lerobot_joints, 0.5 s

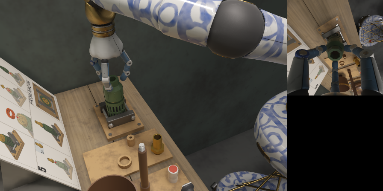R joints -11 68 -81 69 66 90 170, 584 -225 160, 0 0 -100, -70 71 0, 52, tips 0 -34 147, 29 17 147, -29 17 147. Torso joints 474. Base. Camera 593 382 580, -13 -77 -63, -98 20 -5
{"j1.pos": -11.0, "j2.pos": 67.6, "j3.pos": -80.7, "j4.pos": 68.8, "j5.pos": 65.7, "j6.pos": 89.8, "j7.pos": 169.5, "grip.pos": 37, "thumb_x.pos": 0.0, "thumb_y.pos": -34.0, "thumb_z.pos": 146.6, "index_x.pos": 29.5, "index_y.pos": 17.4, "index_z.pos": 146.7, "middle_x.pos": -29.2, "middle_y.pos": 16.7, "middle_z.pos": 146.6, "t1.pos": 474.1, "forward.pos": 0.0, "left.pos": 0.0, "turn_left.pos": 0.0}

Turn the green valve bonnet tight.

{"j1.pos": -9.9, "j2.pos": 63.7, "j3.pos": -74.6, "j4.pos": 68.4, "j5.pos": 59.9, "j6.pos": 86.4, "j7.pos": 113.1, "grip.pos": 37, "thumb_x.pos": 0.0, "thumb_y.pos": -33.8, "thumb_z.pos": 146.6, "index_x.pos": 29.8, "index_y.pos": 17.8, "index_z.pos": 146.1, "middle_x.pos": -29.3, "middle_y.pos": 16.9, "middle_z.pos": 146.5, "t1.pos": 474.0, "forward.pos": 0.1, "left.pos": -0.1, "turn_left.pos": 0.0}
